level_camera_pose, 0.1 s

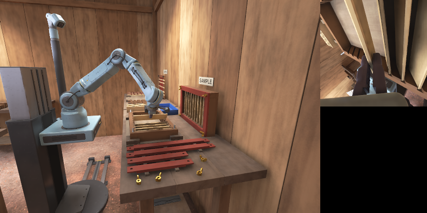R -59 278 912, -14 77 62, 16 64 -75, 6. Base. Camera 391, 0 23 97, 100 0 0
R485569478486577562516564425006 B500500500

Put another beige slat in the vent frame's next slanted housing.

R485570479486577562516564425000
